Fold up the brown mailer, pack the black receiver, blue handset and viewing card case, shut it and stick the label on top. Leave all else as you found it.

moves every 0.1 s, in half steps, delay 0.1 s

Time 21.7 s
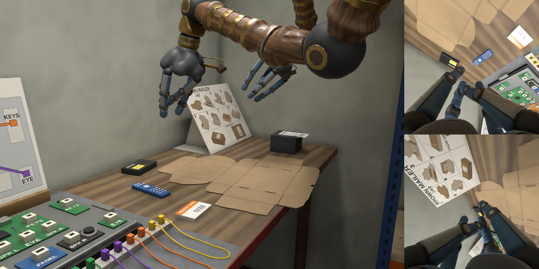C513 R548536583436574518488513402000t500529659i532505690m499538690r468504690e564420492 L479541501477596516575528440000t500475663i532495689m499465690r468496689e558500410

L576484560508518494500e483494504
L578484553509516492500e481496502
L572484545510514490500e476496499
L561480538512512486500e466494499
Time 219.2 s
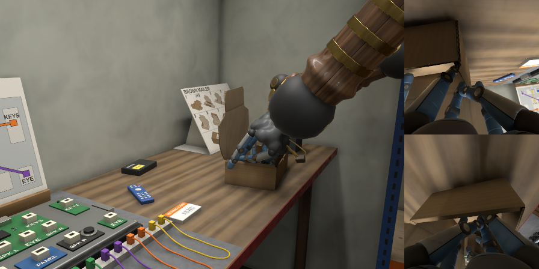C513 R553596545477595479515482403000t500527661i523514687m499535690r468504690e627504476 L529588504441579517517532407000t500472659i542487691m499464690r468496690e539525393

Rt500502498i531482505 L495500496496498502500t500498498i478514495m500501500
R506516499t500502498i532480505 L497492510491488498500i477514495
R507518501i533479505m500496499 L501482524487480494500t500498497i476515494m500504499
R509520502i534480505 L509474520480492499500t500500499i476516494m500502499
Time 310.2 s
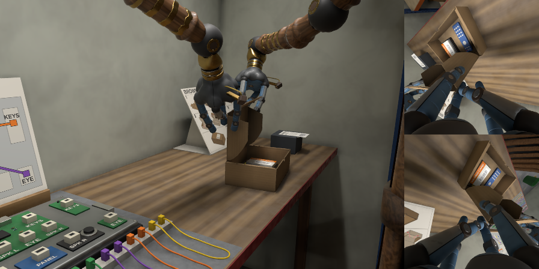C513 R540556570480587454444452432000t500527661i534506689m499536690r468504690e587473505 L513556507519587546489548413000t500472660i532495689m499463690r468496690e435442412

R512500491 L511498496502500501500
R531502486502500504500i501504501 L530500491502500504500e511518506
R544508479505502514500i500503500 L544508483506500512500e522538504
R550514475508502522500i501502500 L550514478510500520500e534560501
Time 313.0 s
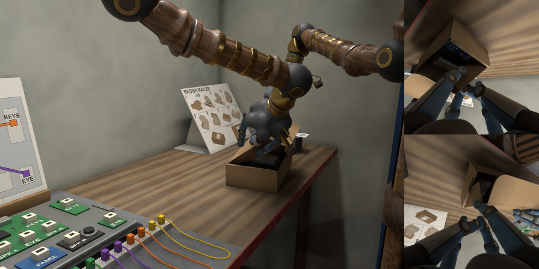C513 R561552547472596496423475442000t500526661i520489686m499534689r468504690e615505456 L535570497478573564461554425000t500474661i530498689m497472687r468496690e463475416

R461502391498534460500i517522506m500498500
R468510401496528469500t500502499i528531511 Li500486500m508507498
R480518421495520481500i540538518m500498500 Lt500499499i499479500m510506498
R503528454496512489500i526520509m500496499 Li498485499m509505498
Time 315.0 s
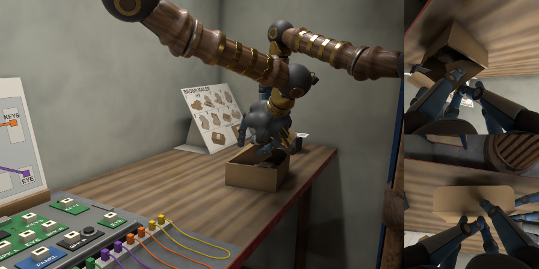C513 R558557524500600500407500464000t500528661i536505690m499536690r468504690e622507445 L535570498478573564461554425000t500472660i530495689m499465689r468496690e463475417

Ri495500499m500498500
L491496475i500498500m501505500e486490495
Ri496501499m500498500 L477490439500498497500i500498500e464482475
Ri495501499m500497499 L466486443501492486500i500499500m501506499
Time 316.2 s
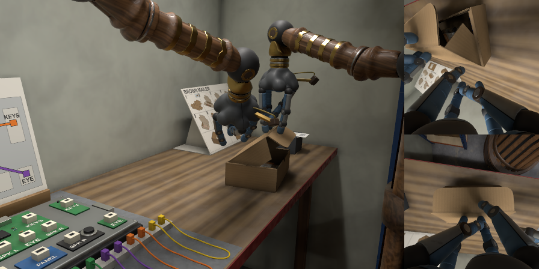C513 R558557524500600500407500464000t500527661i532505689m499536690r468504690e622507445 L522565503504578562522560423000t500473660i531495689m499464690r468496690e447469396

Ri496502499 L499514573503476454500
L502522575503478454500t500498499m500503500
L507528576503478454500
Rm500498499 L513542561502480461500t500499499m500505499
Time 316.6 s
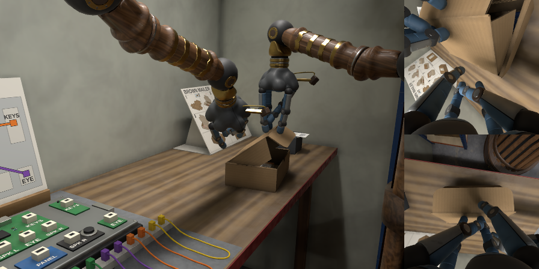C513 R558557524501600500407500464000t500527661i531505689m499536690r468504690e622507445 L522569520519574565555547431000t500472661i531495689m499463691r468496690e452475395

Rt500500499 L520564536502486474500t500497498m500504499
L526558512501492486500t500498498
Rt500502498m500501500 L528530497t500499499m500504499e530522503
Rt500503498i497501500m500502501 L520510490t500499498
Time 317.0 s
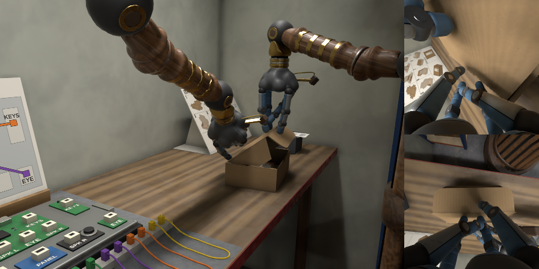C513 R558558524500600500407500464000t500527660i531506689m499535689r468504690e622507445 L526580527526570567568536437000t500472660i531495689m499463691r468496690e463483398

Rt500503498 L509504495t500499499m500504499
Ri499501500 Lt500500499m500503499r500502500
Rt500501499m500497500 Lr500503500
Rt500501499i500501500m500496499 Lm500502499
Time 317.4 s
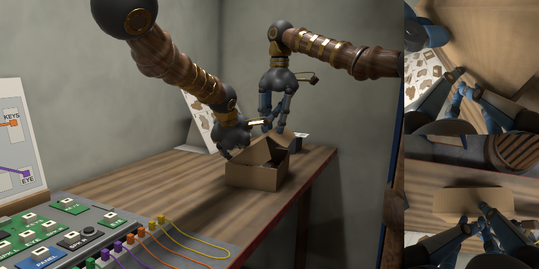C513 R558557524500600500407500464000t500529659i530505689m499539691r468504690e622507445 L528581526525569567568536437000t500473660i531494689m499465690r468494690e465484398

R502504497505500509500i500501500m500495499 Lt500499499r500504500
R503512492512500524500t500501499i501501500m500494499
R506514489512500530500i501502500m500496499 Lt500498499i501501501m500498501r499504500
R507510491512502527500i501504500m500495499 Lr499505500
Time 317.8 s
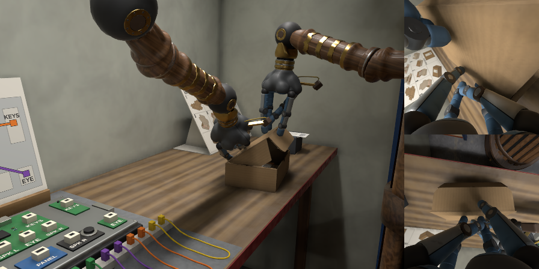C513 R558559524490599505407492464000t500528660i531502690m499537691r468504690e628508442 L528581526525569567568536437000t500473660i531495689m499465689r468495689e465484398

R505510494510502523500t500501499i501505500 Lm500500501
R504510495510500523500i500506499 Li499500499m500503500r500506500
R504510498510500523500i500507499e560494475 Lm500506499r501506500
R505512496510500526500 Lt500499499r502506500
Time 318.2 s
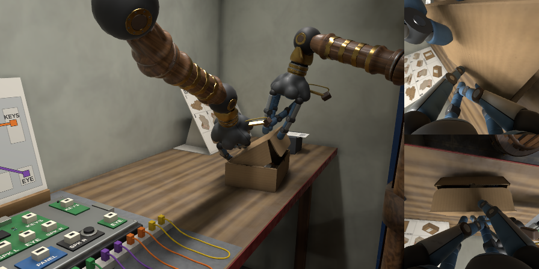C513 R559561523474596512409480463000t500528660i532503689m499536690r468504690e641507435 L528581526525569567568537437000t500472660i531495689m499462691r467495689e465484398

R504512495510500526500i499507499 Lr502507500
R504512495510502526500i498507499 Lt500499499m500504499r501507500
R502512497512502527500t500501499i499507500 Lt500496497
R501514496513500528500m500497499 Lm500504499
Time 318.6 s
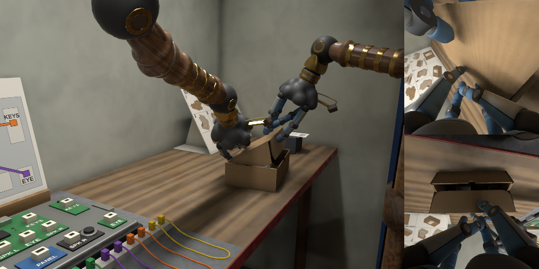C513 R560563523458589518414467461000t500528660i532505689m499536690r468504690e653505430 L528581526525570567568537437000t500472660i532495689m499464691r468495690e465484398

R501514496512500530500t500500499i497506499 Lt500499499r501508500
R502514497512502530500i498505499 Lt500501500
R506518495513502528500t500498501i499504500m500498500 Lt500500499
R511526493513502525500t500498502i500503500r501499500 Lm500504499
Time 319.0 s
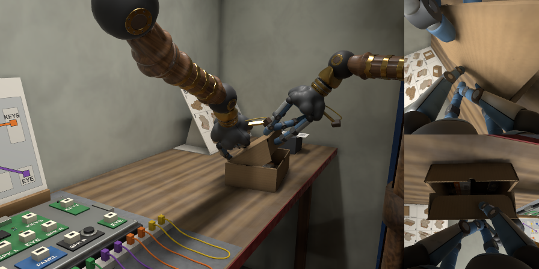C513 R560565522441577525422454457000t500527660i531508689m499536690r467504690e664502423 L528581526525570567568537437000t500472660i532495689m499463690r468496690e465484398

R513530493508502522500t500503498i500502500 Lr501508500
R513530493506500518500t500504497i500501500m501494499 Lt500498498m500503499
R512528494506500512500m501493499 Lm500502499
R509526495504502508500i501500500r502498500
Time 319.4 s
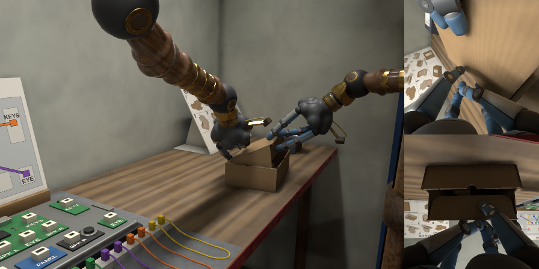C513 R563571521431566529430446454000t500528660i531508689m498536691r467505690e671499420 L528581526525570567568537437000t500472660i532495689m499465690r468496690e465484398

R505516496504502505500t500502498m501493498 Lm500501499
Rt500502498m501491497r502497499 Lm500505499r500508500
Ri499500500r500497500 Lt500503503m500506498
R498502499r501497500 Lr500509500
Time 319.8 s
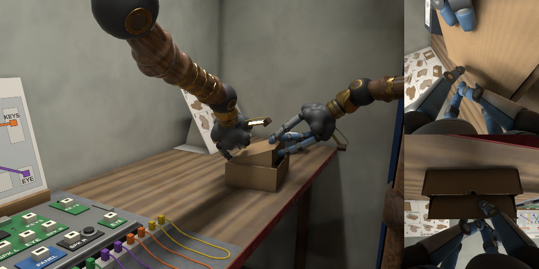C513 R564573521429563530431445454000t500528660i533506690m499534690r468504690e674498420 L528581526525570567568537437000t500472659i532495689m499465689r468496690e465484398

Rt500501499m501493498r502498499
R498498499496500492500i498501499m502493498r501498499 Lt500500499m500502500
R498496499490500480500m502493498r502499499 Lt500500499m500501500
R500496500489500471500m502493498 Lt500499499
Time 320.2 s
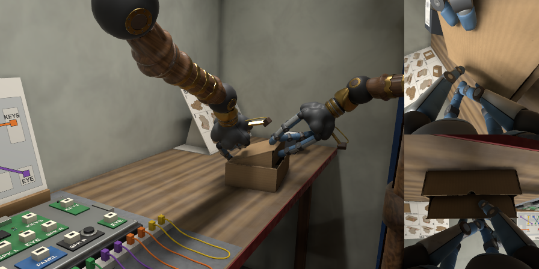C513 R564573520432567528429447454000t500528660i533504690m499533689r467503689e673498420 L528581526525570567568537437000t500474661i532495689m499467689r468497690e465484398

R500496500487500467500t500500499i496502499r504499499 Lm500503499
R500498500486500469500i495503499 Lt500498499
R500498500486502469500 Lm500503500r499507500
R500500500486502469500t500501498i493504498r504499499 Lm500502500
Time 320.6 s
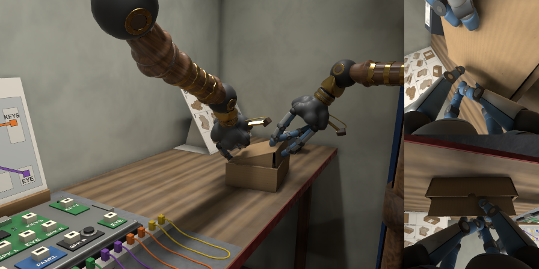C513 R564573520448583521418460459000t500527660i535503690m499533689r468503689e665502423 L528581526525570567568537437000t500473661i532495689m499467689r468498690e465484398

R500500500489500469500t500502498i494504498m502493498r505499499 Lm500503499r499506499
R501502498489500469500t500501499 Lt500499500m500502500
R501504498488502470500t500502498i496503499m502493498 Lm500501500r499505500
R500504500488502473500t500501500i496503499r502499500 Lr502504499
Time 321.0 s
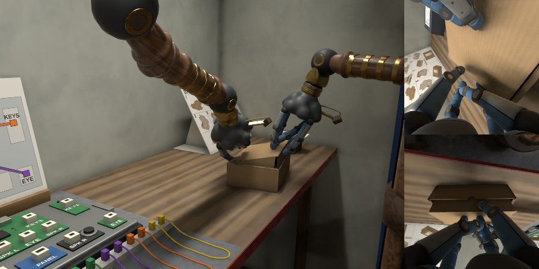C513 R565574520468594514411475462000t500527660i531506689m499532689r469503689e655505429 L528581526525570567568537437000t500473661i532495689m499466690r469500689e465484398

R500506500488500473500t500501499 Lt500498498m500501500r502503499
R500510500488500473500t500500499r501499500 Lt500499498r502502500
R500514500490500474500t500500499i498502500 Lt500499498r501501500
R501518498492500481500t500501498i498501500m501497499 Lt500499499m500501500r502500500
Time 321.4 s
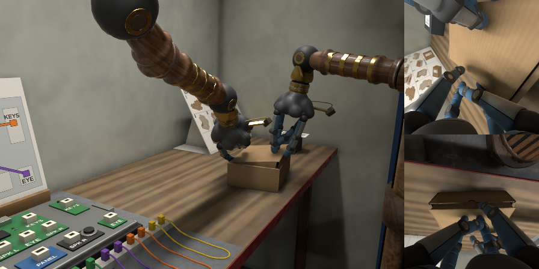C513 R565576520486599506408489463000t500526660i530507689m500531688r470504689e643507435 L528581526525570567568536437000t500472660i532495689m499464690r469500689e465484398

R502520497496502489500t500501499i500499500m500500499r500498500 Lt500496496r501500500
R504520495t500502498i502498500m499502500r499498500 Lm500502500r501499500
R506522495t500501500i502498500 Lt500499500r500499500
R506524495495500496500i503498501m499503501r498498501 Lt500497498r499499501
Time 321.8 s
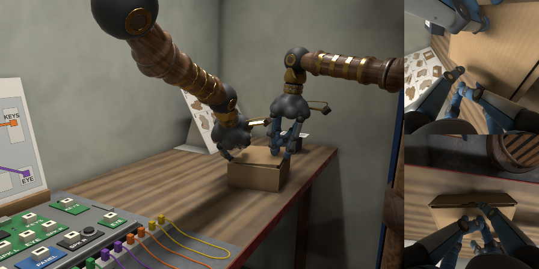C513 R565577520492600505407494464000t500527659i530506689m499531688r470504689e638508438 L528581526525569567568536437000t500472659i532495689m499462691r469499689e465484398

R505526496r498498501 Lt500499500m500505499
Ri501500500 Lt500499499r499499500
Rt500500499 Lr501499500
Rm499502501 Lr500499500
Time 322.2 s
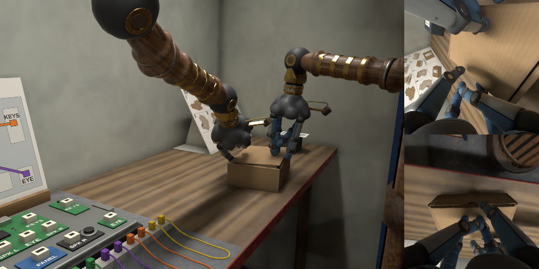C513 R565577520492600505407494464000t500527660i532505689m500531688r471504689e638508438 L528581526525569567568536437000t500472660i532495689m499463691r468497690e465484398

hold
Rt500499500r496498501
R505526496t500501499m499502501 Lm500504499
R504530498t500501500m499501501
R504532498t500501499
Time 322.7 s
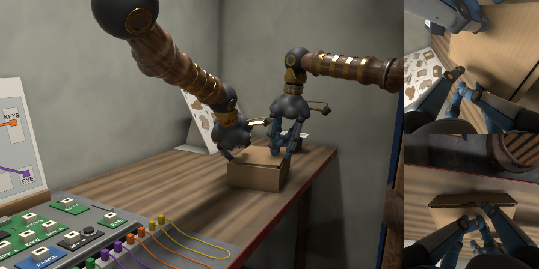C513 R564577521492600505407494464000t500526660i532505689m500530688r472503689e638508438 L528581526525569567568536437000t500472660i532495689m499464690r468497690e465484398

R504534498t500501499 Lm500502499
R504536498m498500500r494500501
Rt500501499i499500500m497500500 Lm500501499
R505536496m496499500r493501501 Lm500503499
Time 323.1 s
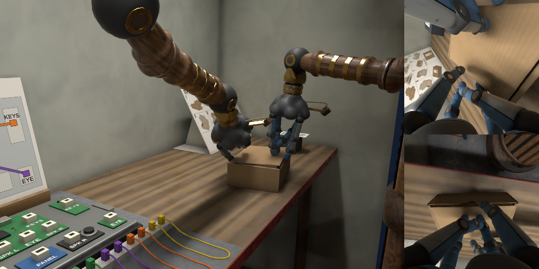C513 R564577521491599505407494464000t500525660i533505689m501529688r473502689e637508438 L528581526525569567568536437000t500472660i532495689m499464690r468497690e465484398

Rt500500499r491501501
Rm495499500r489502501
Rm495498499r491503501
Rt500501499i499501500m495497499r493504501
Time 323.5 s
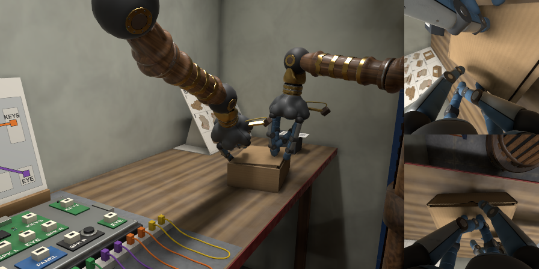C513 R564577521491600504407493464000t500525660i532504689m501528687r471501688e637508438 L528581526525569567568536437000t500471660i532495689m499464689r468497690e465484398

Rr490504502
Rm494496499r491505503 Lm500503500
R504532498i499502500m494497499r491505503 L499498502t500499499
R501528498m494496499r491506503 L496500502
R500526500m493493498 L496500502m500501500
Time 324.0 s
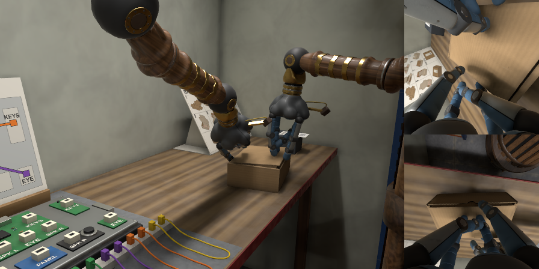C513 R564577521492600504407494464000t500525660i532505690m500528687r471501688e637508438 L528581526525569567568536437000t500472660i532495689m499464690r468497690e465484398

R497522500i501502500m494492497r491507503 Lt500499499
R494520501i501502500r491507503
R493518499t500499500m495492497r491507503
R494518498t500500499i498503499m499504501r487508503
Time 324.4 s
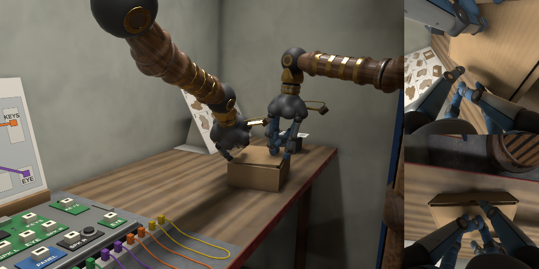C513 R563577522493600504407495464000t500525660i535504690m498528687r475501688e635508439 L528581526525570567568536437000t500472660i532495689m499463690r468497690e464484399

R494516498i497503499m501508501r483509504
Rt500501500i495503498m501506501r481509504 L500500500
R495516496497498500500t500501500i494504498m501501500r481510504
Rt500502500i494504498m501501501r478510504
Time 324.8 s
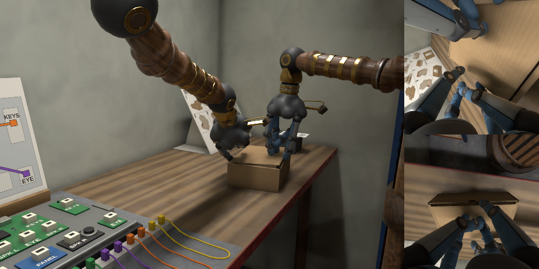C513 R563577522494600504407496464000t500525660i535504690m498534687r475501688e634508439 L528581526525570567568536437000t500472660i532495689m499463690r468497690e464484398

Rr475511504
Rt500502499i494504499m501500501r474511503
Rt500502499m501500501r475509503 Lt500498498
Rt500502499i493505498m502500501r487503501
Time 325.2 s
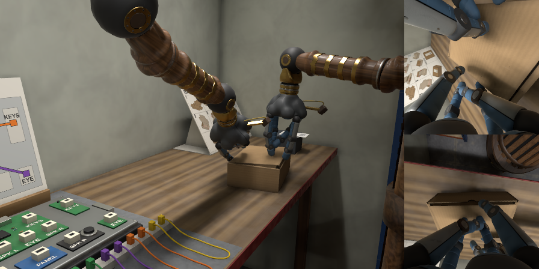C513 R562577521494600504407495464000t500526660i534503690m498531687r458511691e634508439 L527581526525570567568536437000t500472660i532495689m499463690r468497690e464484399

R500516500i493507498m502499501r504494500 L502500501
Rt500501499i492508498m502500501r510492499
Rr509496499
Ri490509497m501500500r510495499
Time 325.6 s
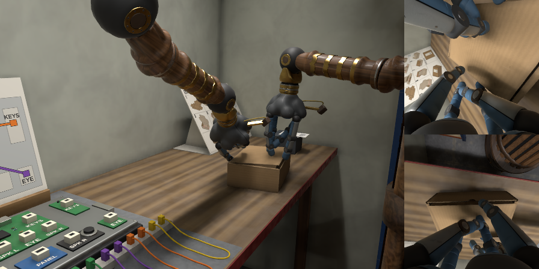C513 R562577522493600503407494463000t500526661i535503690m499530688r455510692e634508439 L527581527525570567568536437000t500471660i532495689m499463690r468497690e465484399

Ri491509497r512494498
R500516497i491509497m501500500r512493498
R500510497t500501498i489510497m501502501r513492497
R500502497r514491497
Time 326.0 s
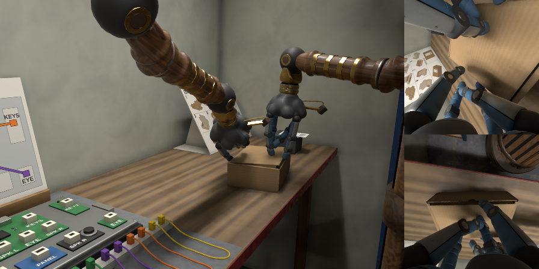C513 R562577522493600503407495463000t500526661i535503690m499531688r458508691e634508439 L528581527525570567568536437000t500471660i532495689m499463690r468497690e465484399

R500498497i488510496m501501500r516491496
R500494497t500501499i492506497m502500501r512494496 Lr498500500
R501488496t500502499m502498500r505499498
R505482496t500501499i498500499m500500499r495504502 Lr500501500
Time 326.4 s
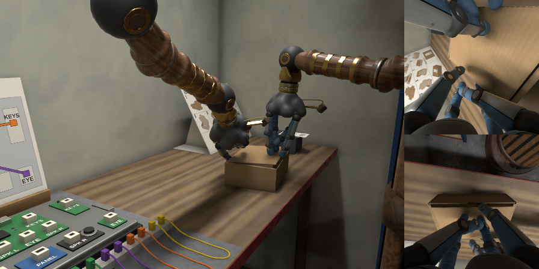C513 R562576521494600503407495463000t500526660i526511688m499535690r476498687e634508439 L527581527525570567568536437000t500471660i532495689m499463690r467495690e464484398

R513482493t500502499i503496501 Lr501501500
R517484491i506494502r494503502 Lr502502499
R512492494t500501499i506495502
Rt500501499 Lr502502499
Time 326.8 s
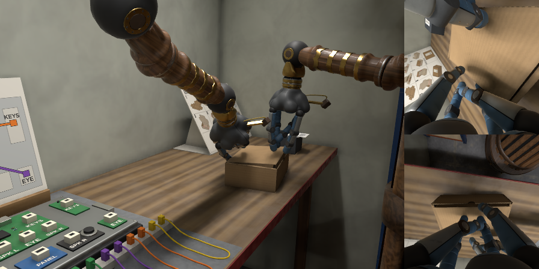C513 R565572520494600503407495464000t500527660i529507688m499535689r469503689e636508438 L527581527525570567568536437000t500471660i532495689m499463690r467496690e465484398

Lr503502500
Rt500501499 Lr504502499
R501498498 Lr503501500
Rt500501499m500499500
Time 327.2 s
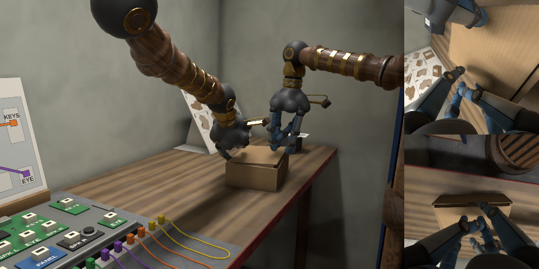C513 R565572520494600503407495464000t500528659i531506689m499535689r469503689e636508438 L527581527525570567568536437000t500471660i532495689m499463690r468497689e465484398

R504500498t500502499
R504500498
Lr500501500
Ri501500500m500498500 Lr499501500
hold
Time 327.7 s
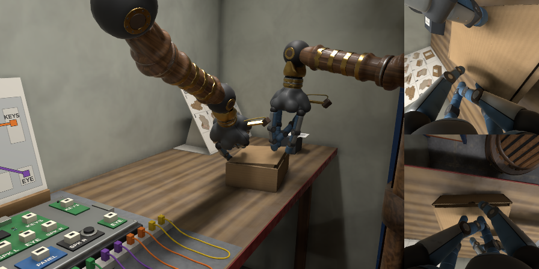C513 R565572520494600503407495464000t500529659i531506689m499536689r469503689e637508438 L527581527525570567568536437000t500471660i532495689m499463690r468497690e465484398

Rt500502499 Lr500501500
R508506496 Lr502501499
R516518495t500499501
R514522495t500501499m500498500
R504518498
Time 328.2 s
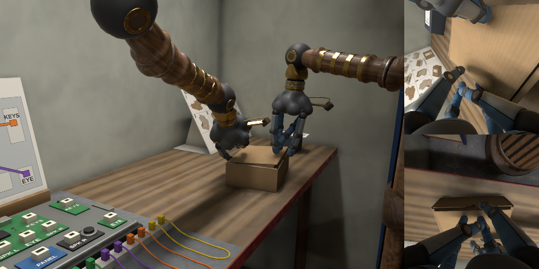C513 R567575520494600503407496464000t500529660i532506689m499536690r469503689e638508437 L527581527525570567568536437000t500471660i532495689m499463690r468497689e465484398

R500514500t500501499
R500514500t500501499m499497500r499501500
R498518499 Lr502500500
R498522499t500501499
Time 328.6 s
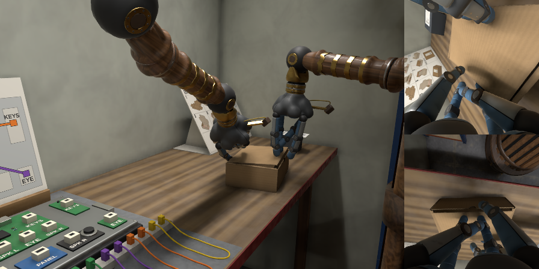C513 R567577520493600503407494464000t500528660i532506689m501534690r469502689e638508437 L528581527525569567568536437000t500471660i532495689m499463690r468497689e465484399

R500524500t500500499m497498499
R500526500t500500499r498503501
Rt500499500
R504526498m494501500r496505501
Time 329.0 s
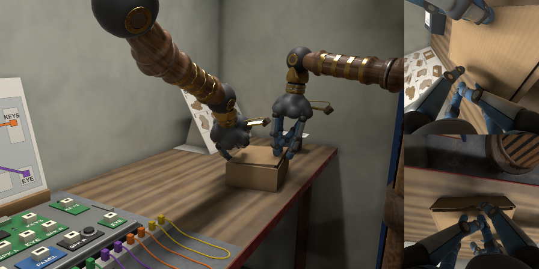C513 R566577520492600504407494463000t500527660i532506689m503533689r472501689e638508437 L528581526525569567568536437000t500471660i532495689m499463690r468496690e465484399

R504526498m493502501r494506501 Lr501501499
Rt500501499m493503501r493506502
Rm492503501r492507502
Rt500501499m492501500r491507502 Lr502501500
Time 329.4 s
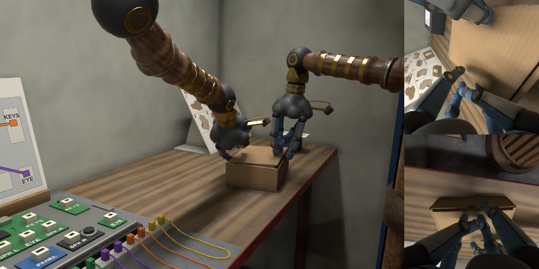C513 R566577520492600504407494464000t500526661i532506689m502533689r473501689e638508437 L528581526525569567568536437000t500471660i532495689m499463690r469496689e465484399

Rm491501500r490508501 Lr503502499
R506504502498500496500r492505501 L495480491499504507500r503502500
R508470506500498497500m491503501r491505501 L485452473499510517500r501502500
R512454530504492505500m492502501r498499500 L485450445498516529500r501501500e445460485
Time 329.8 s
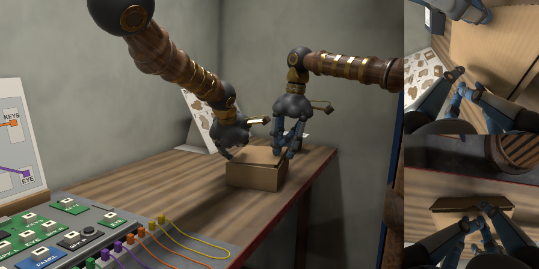C513 R567576520491600502407493463000t500526660i532506689m497534689r469508690e638508437 L526578525524571567565539435000t500471660i532495689m499463690r470497689e463483398

R522462553504486518500m502502500r501496499 L494470419496522540500r498499500
R530484569503482525500m504499500r498496500 L503486408494526546500
R534496577503480528500t500502499m505497499 L505494405495526549500
R534502580502480530500r492499501 L508500412493526551500e481478511
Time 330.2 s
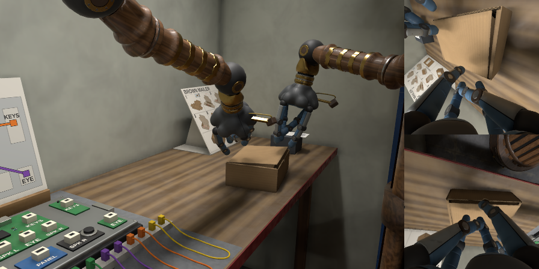C513 R571570533477597502414481452000t500527660i532506689m496536690r476504688e636508439 L524572508512578562539554425000t500471660i532495689m499463690r469497689e453476394

R533506579502482530500t500501500m502499500 L510506419493526551500e491482528
R531506580503482528500m502494499 L520512429495526549500e506494541
R533508579505480529500m502494499 L529520439495524549500e526508551
R532516573505480529500m502498500 L537528450495524549500
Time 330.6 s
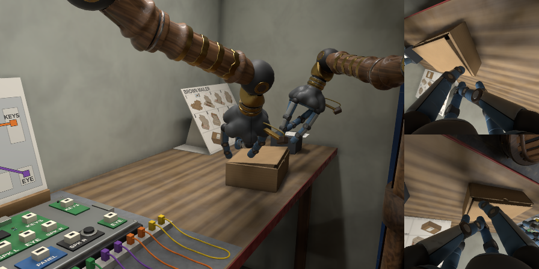C513 R577571551455589498429463440000t500527661i532506689m498534690r476504688e626507448 L527574491494581559502559419000t500471660i532495689m499463690r468497689e451473397

R528528568505480529500 L542532459495524549500
R521544554503480528500 L544534463493524548500
R511558534503482525500m501498499 L544534466494522546500
R505566514504486521500 L542540472495520542500
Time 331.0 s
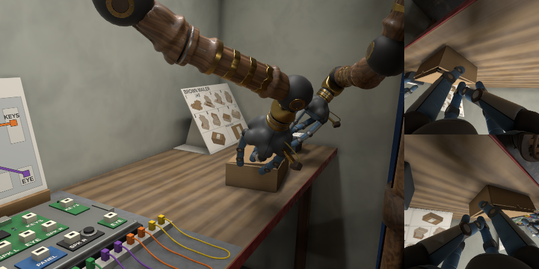C513 R581579565436576491450449429000t500527661i532506689m498536690r476504688e615502468 L535580482477578558466550420000t500471660i532495689m499463690r468497689e462478409

R498572493505490514500e499478557 L539556485497518536500
R495566484504494505500m501501500e501484538 L534560496498514529500
R494534488502498501500m501502501e501494518 L520536498
R499508494t500501499 L505510496499502504500
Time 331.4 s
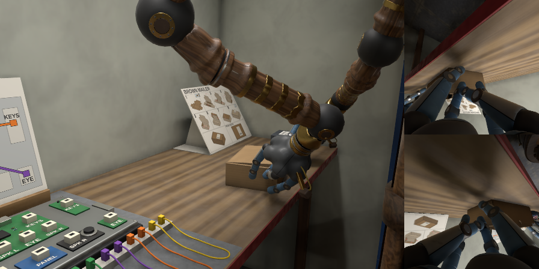C513 R581593564429569487462446425000t500528660i532506689m498536690r476504688e615497482 L543592480466572560446537425000t500471660i532495689m499463690r468497689e479486416

hold
Rm501497500
R500498497501500498500t500501499
Rm501495499
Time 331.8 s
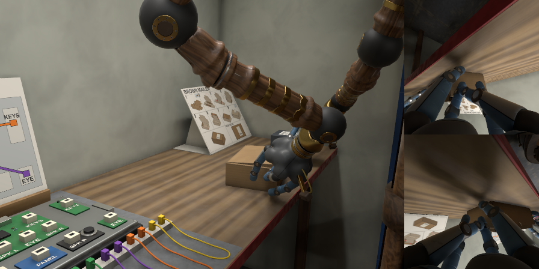C513 R581594564429569487461446425000t500528660i532506689m499538691r476504688e615497482 L542592480465572560445537425000t500471660i532495689m499463690r468497689e481487416

R494498488 L502498501
R486498476500498500500t500501499m500495499 L505498504501498498500
R485498471 L505500506
R489496479 L505500509
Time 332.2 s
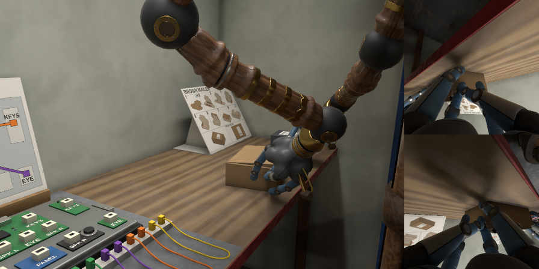C513 R579594561430570487461447425000t500528660i532506689m498536691r476504688e614498478 L543592481465572560446537424000t500471660i532495689m499463690r468497689e482487416

R495498486t500501499m501496499 L504498508m500502500
R496500492t500501499 L501498506500500500500t500498499m501503500
Rt500500499m503499499 Lt500499499m501502499
Lm501501499
